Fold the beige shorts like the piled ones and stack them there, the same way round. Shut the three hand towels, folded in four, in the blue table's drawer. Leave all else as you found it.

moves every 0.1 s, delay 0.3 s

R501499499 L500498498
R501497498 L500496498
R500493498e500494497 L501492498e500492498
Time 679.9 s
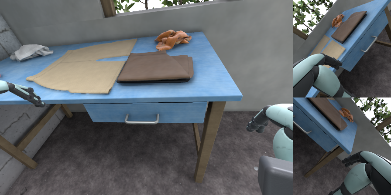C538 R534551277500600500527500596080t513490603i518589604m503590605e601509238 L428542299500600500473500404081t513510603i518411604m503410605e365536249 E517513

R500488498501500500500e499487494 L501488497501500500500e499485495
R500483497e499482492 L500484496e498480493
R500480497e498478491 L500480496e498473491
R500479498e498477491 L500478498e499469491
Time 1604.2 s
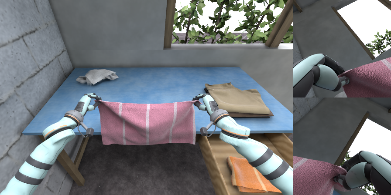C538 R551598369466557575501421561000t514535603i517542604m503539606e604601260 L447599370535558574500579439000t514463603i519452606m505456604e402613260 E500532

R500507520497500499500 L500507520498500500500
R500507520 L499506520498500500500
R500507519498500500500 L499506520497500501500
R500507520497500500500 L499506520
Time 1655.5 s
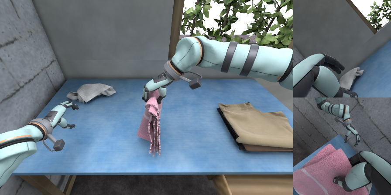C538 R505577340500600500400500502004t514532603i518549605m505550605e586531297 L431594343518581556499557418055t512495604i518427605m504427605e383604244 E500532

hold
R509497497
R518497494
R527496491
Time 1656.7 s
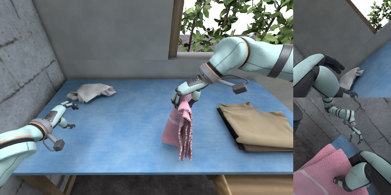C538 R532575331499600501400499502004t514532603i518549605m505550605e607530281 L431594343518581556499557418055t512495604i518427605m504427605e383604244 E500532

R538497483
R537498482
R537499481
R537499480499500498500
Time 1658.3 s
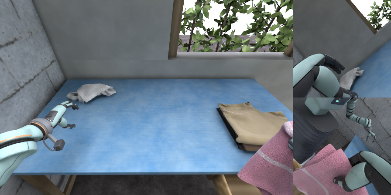C538 R597577293506600500400506502004t514532603i518549605m505550605e626525224 L430594343518581556499557418055t512495604i518427605m504427605e383604245 E500532

R535505483500500497500
R535507484500500497500
R534508485499499497500
R533509485499499497500
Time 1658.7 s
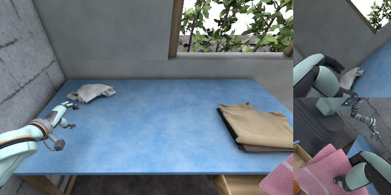C538 R612580285509600500400509502004t514532603i518549605m505549605e625525216 L430595343518581556499557418055t512495604i518427605m504427605e383604245 E500532

R532510486500500497500
R530510487500500497500
R529510488500500496500
R527510490
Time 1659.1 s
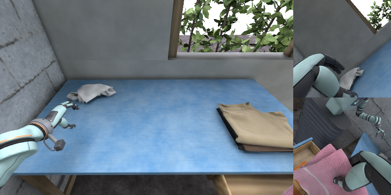C538 R627585279512599500401512502004t514532603i518549605m505549605e624524214 L430595343518581556499557418055t512495604i518427605m504427605e383604245 E500532

R525509492500500497500
R522509493500500497500
R520509494500500497500
R519509494500500497500e502505504
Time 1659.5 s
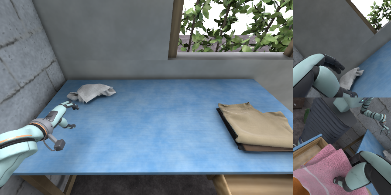C538 R640590274515599500401515502004t514532603i518549605m505549605e625523216 L430595343518581556499557418055t512495604i518427605m504427605e383604245 E500532

R517509495500500497500
R517510496500500497500
R517510495500500497500
R515510496500500497500
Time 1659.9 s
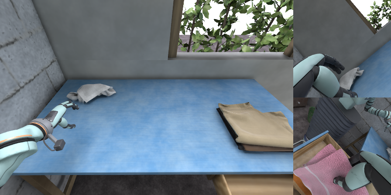C538 R649595272518598500402518502004t514532603i518548605m505549604e626525218 L430594343518581556499557418055t512495604i518427605m504427605e383604245 E500532

R514510496500500497500
R513510496500500497500
R512510497
R511510497500500498500
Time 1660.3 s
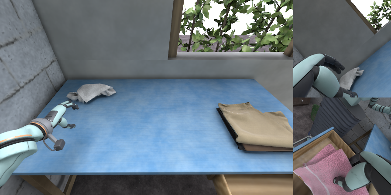C538 R656600271522598499402522502004t514532603i518548605m505549604e627526222 L430594343518581556499557418055t512495604i518427605m504427605e383604245 E500532

R509510498500500497500
R506508499
R503504499
hold
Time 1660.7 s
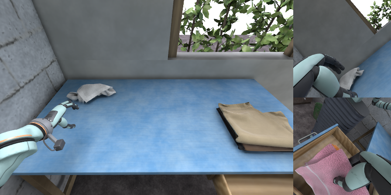C538 R662606270524597499403524502004t514531603i518548605m505549604e628528226 L430594343518581556499557418055t512495604i518427605m504427605e383604245 E500532

R499499499501500499500
hold
R499498499500500499500
hold
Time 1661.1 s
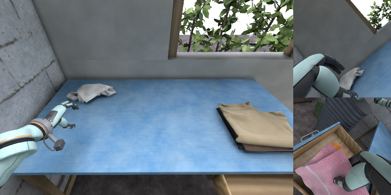C538 R663607270525597499403525502004t514531603i518548605m505549604e628529227 L430594343518581556499557418055t512495604i518427605m504427605e383604245 E500532

hold
hold
hold
R498497499
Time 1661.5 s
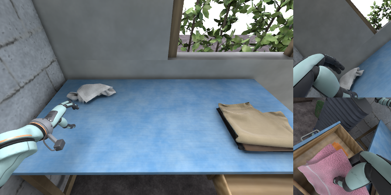C538 R663608270526597499403526502004t514531603i518548605m505549604e628529227 L430594343518581556499557418055t512495604i518427605m504427605e383604245 E500532

R497496499
hold
hold
hold
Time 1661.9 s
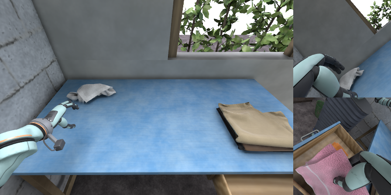C538 R662607270526597499403526502004t514531603i518548605m505549604e628528226 L430594343518581556499557418055t512495604i518427605m504427605e383604245 E500532

hold
E488504
E462515
E429528
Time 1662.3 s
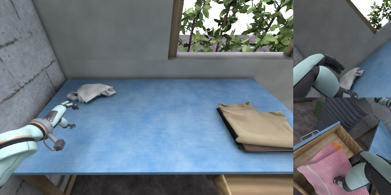C538 R662607270526597499403526502004t514531603i518548605m505549604e628528226 L430594343518581556499557418055t512495604i518427605m504427605e383604245 E500532

E399540
E383547
E383547
E401540
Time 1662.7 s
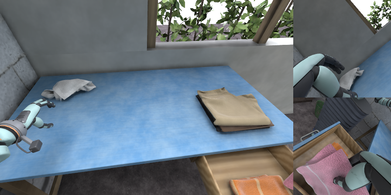C543 R647605311525597506406526478004t514531603i518548605m505549604e624527260 L404593324504581559519557420055t512495604i518427605m504427605e382602217 E486537

E434527
hold
hold
hold
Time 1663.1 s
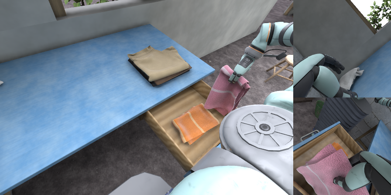C552 R596603370520597516425526439004t514531603i518548605m505549604e598524315 L371590277478581555552557437055t512495604i518427605m504427605e398600171 E460548

hold
hold
hold
hold
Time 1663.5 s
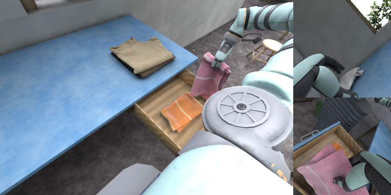C553 R590602375519597517428526436004t514531603i518548605m505549604e594524319 L369590272475581554555557439055t512495604i518427605m504427605e401599167 E457549

hold
hold
hold
hold
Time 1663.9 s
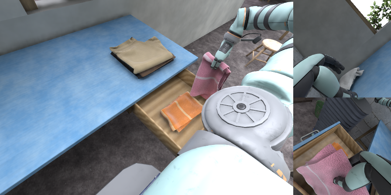C553 R590602375519597517428526436004t514531603i518548605m505549604e594524319 L369590272475581554555557439055t512495604i518427605m504427605e401599167 E457549

hold
hold
hold
hold
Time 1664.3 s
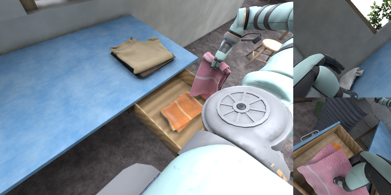C553 R590602375519597517428526436004t514531603i518548605m505549604e594524319 L369590272475581554555557439055t512495604i518427605m504427605e401599167 E457549

R501502500
R502506502
R502509504
R502511503
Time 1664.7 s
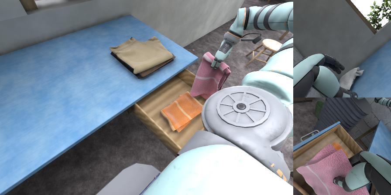C553 R590603375520597517428526436004t514531603i518548605m505549604e593524320 L369590272475581554555557439055t512495604i518427605m504427605e401599167 E457549

R500511501
R497509498
R493508494501500499500
R490508491
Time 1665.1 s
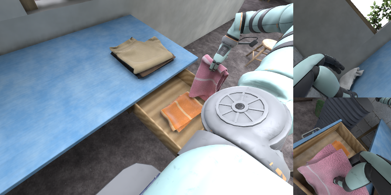C553 R591609377519597517428526436004t513531603i518548605m505549604e591526323 L369590272475581554555557439055t512495604i518427605m504427605e401599167 E457549

R489507489502500499500
R488506489
R487504489501500499500
R487504488501500498500
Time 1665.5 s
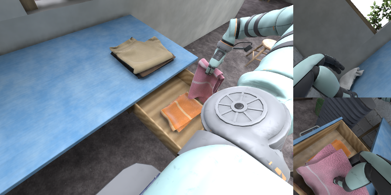C553 R587613374521596518428528436004t513531603i518548605m505549604e592526322 L369590272475581554555557439055t512495604i518427605m504427605e401599167 E457549

R487505488502500498500
R488506487
R488508487501500499500
R489510488501500499500
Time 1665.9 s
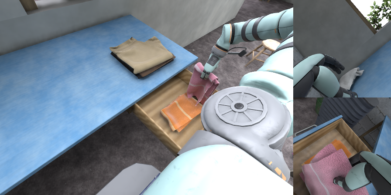C553 R581616370523595520429531437004t514531603i518548604m505549604e593524320 L369590272475581554555557439055t512495604i518427605m504427605e401599167 E457549

R489511489501500499500
R489512489
R489512488501500499500
R489512488502500499500
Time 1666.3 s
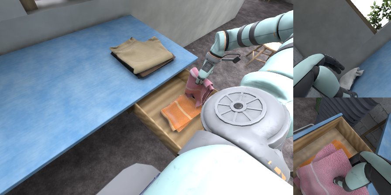C553 R576621365525594521429533437004t513531603i518548604m505549604e594524320 L369590272475581554555557439055t512495604i518427605m504427605e401599167 E457549

R489511489502500499500
R489511489502500499500
R489512489502500498500
R489512489502500498500
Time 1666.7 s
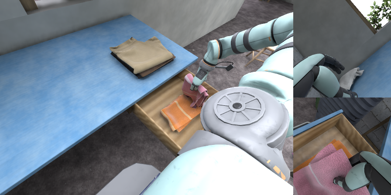C553 R571627361526594523430535438004t513531604i518548604m505549604e593525321 L369590272475581554555557439055t512495604i518427605m504427605e401599167 E457549

R489512489502500498500
R490511489
R493508491501499499500
R495505494
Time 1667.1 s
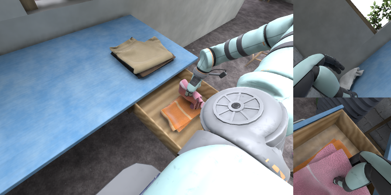C553 R566634356529592526431539439004t513531604i518548604m505549604e591527324 L369590272475581554555557439055t512495604i518427605m504427605e401599167 E457549

hold
hold
R500499499
hold
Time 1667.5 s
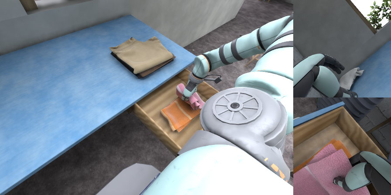C553 R564637354530592527432540439004t513531604i518548604m505549604e590528325 L369590272475581554555557439055t512495604i518427605m504427605e401599167 E457549

hold
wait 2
R498501497501500499500
R496504495
R494507492502500499500
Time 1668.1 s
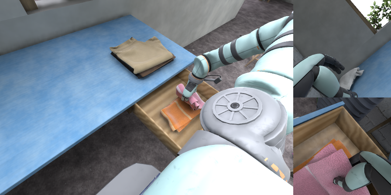C553 R564637354530592527432540439004t513531604i518548604m505549604e590528325 L369590272475581554555557439055t512495604i518427605m504427605e401599167 E457549

R492509491502500498500
R491510490502500498500
R491510490502500498500
R491509491502500498500e492505508
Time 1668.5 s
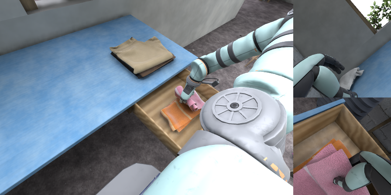C553 R561641352532590528433543440004t513531604i518548604m505549604e589530327 L369590272475581554555557439055t512495604i518427605m504427605e401599167 E457549

R491509491e492505508
R492508491502500498500e493506507
R493508491e491506508
R493508491502500498500e491506508
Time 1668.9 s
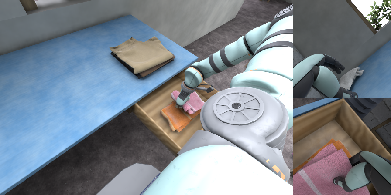C553 R557646348534589531434546441004t513531604i518548604m505549604e586533331 L370590272475581554555557439055t512495604i518427605m504427605e401599167 E457549

R493507492502500498500
R493507492
R493506492502500499500
R493506492502500498500
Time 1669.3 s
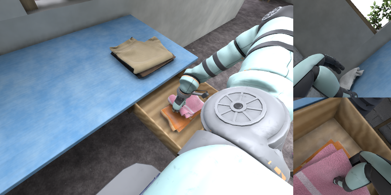C553 R554650345537587533435549442004t513531604i518548604m505549604e583536334 L370590272475581554555557439055t512495604i518427605m504427605e401599167 E457549

R493506493502500498500
R495504495
R497501496
hold
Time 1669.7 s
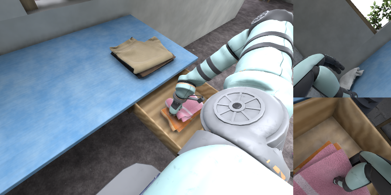C553 R551653342539585535436552443004t513531604i518548604m505549604e580539336 L370590272475581554555557439055t512495604i518427605m504427605e401599167 E457549

hold
hold
hold
hold
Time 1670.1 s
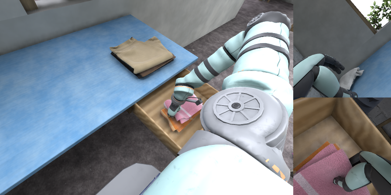C553 R550654341539585535436552444004t513531604i518548604m505549604e579540337 L370590272475581554555557439055t512495604i518427605m504427605e401599167 E457549

R501499500
hold
R500499499500500499500
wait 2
Rt505538477
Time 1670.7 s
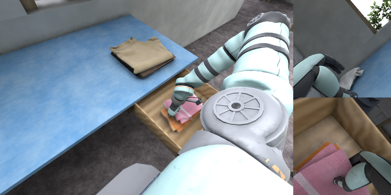C553 R550654341539585535437553443004t513531604i518548604m505549604e579540337 L370590272475581554555557439055t512495604i518427605m504427605e401599167 E457549

Rt503530485i499482491m499491496
Rt501511496i500494498m498498499
Rt499497500i500503501m498503501
Rt500495501i501504501m499504501
Ri500504500
Rt500498500
hold
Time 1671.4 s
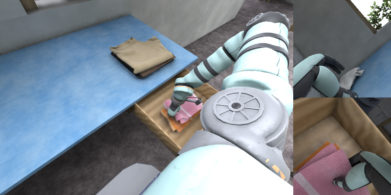C553 R550654341540585535437553443010t513528604i518551605m503551605e579540337 L370590272475581554555557439055t512495604i518427605m504427605e401599167 E457549

Rt499498499i500502500m500502500
Rt499494499i500506500m500505500
hold
Rt500497500i500503500
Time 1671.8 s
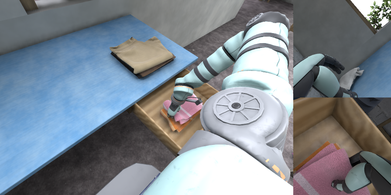C553 R550654341540585535437553443017t513524605i518554605m503554605e579540337 L370590272475581554555557439055t512495604i518427605m504427605e401599167 E457549

Rt501498501i500501500m500503500
Rt501495501i500505500m500506500
Rm500506500
Rt500496500
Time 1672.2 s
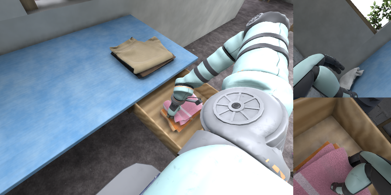C553 R550654341540585535437553443026t512519604i518559605m503558605e579540337 L370590272475581554555557439055t512495604i518427605m504427605e401599167 E457549

hold
hold
Rt500498500i500501500m500501500
Rt500496500i500504500m500504500
hold
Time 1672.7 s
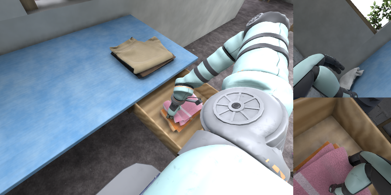C553 R550654341540585535437553443037t513515605i518564605m503564605e579540337 L370590272475581554555557439055t512495604i518427605m504427605e401599167 E457549

hold
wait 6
R499498497
R497498496t500499500m500501500
R494498494
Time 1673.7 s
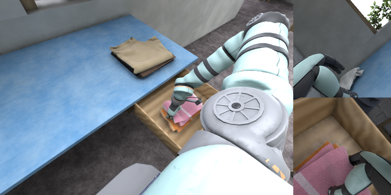C553 R550654341540585535437553443044t513511605i518568605m503568605e579540337 L370590272475581554555557439055t512495604i518427605m504427605e401599167 E457549

R493497492
R493496492
R493496492i500501500
R493495492
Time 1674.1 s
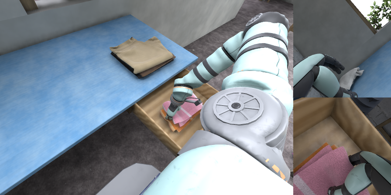C553 R548654339540585535437553443045t512510605i518568605m503568605e579540337 L370590272475581554555557439055t512495604i518427605m504427605e401599167 E457549

R494494493
R494493494500500501500
R494492494499500502500
R494489493498500502500
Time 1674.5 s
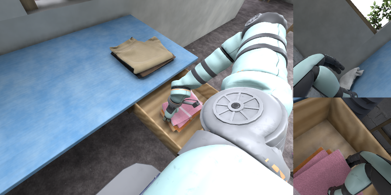C553 R545652336540585535437553443046t512510605i518569605m503569605e578540337 L370590272475581554555557439055t512495604i518427605m504427605e401599167 E457549

R494486493498500502500
R494483494498500502500
R496481495498500502500
R498479497497501503500
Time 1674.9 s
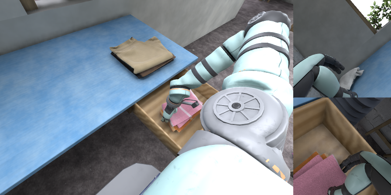C553 R542649334538586534436551443046t512510605i518569605m503569605e579539337 L370590272475581554555557439055t512495604i518427605m504427605e401599167 E457549

R499478498496501505500
R499475500496502506500
R500472501495503506500
R499468501494503507500
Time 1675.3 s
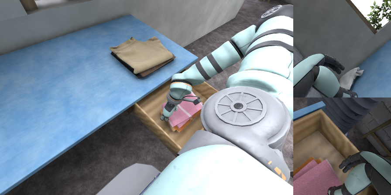C553 R540640332534589530433545441046t512510605i518569605m503569605e585532332 L370590272475581554555557439055t512495604i518427605m504427605e401599167 E457549

R499466501494503507500
R500463502494503507500
R500462502494503507500
R499469501495502505500e513496482
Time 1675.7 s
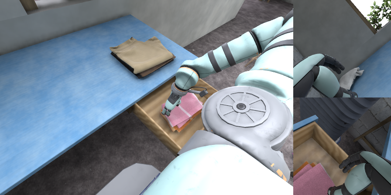C553 R539628333526594522427533441046t513510605i518569605m503569605e592525322 L370590272475581554555557439055t512495604i518427605m504427605e401599167 E457549

R499479501496501503500
R500489500498501502500
hold
hold
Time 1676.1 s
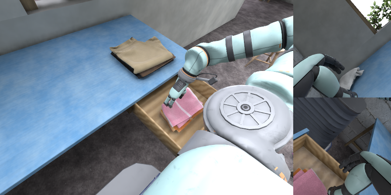C553 R538614333517598514422522441046t513510605i518569605m503569605e598523314 L369590272475581554555557439055t512495604i518427605m504427605e401600168 E457549

E502499
E516494
E543486
E577476
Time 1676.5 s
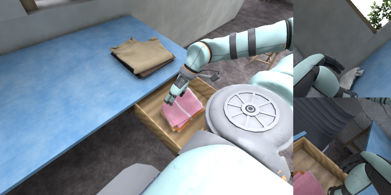C553 R539613333517598512421521442046t513510605i518569605m503569605e598523313 L369590272475581554555557439055t512495604i518427605m504427605e401600168 E457549

E608466
E630458
E641455
E639456
